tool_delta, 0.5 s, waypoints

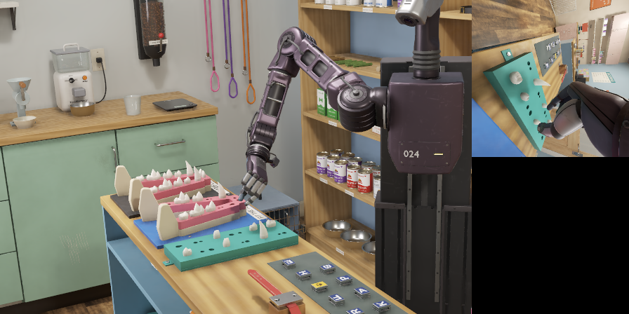R -8 610 1744, -59 77 -25, 38 0 -92, 16, tips 13 19 105, 13 59 106, 5 37 62, -8 34 55, -18 33 50. Base. Camera 712, -1 27 96, 100 5 0

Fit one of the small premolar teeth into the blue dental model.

R544530538497500497501t500500500i500500500m500500500r500500500l500500500 B500500500
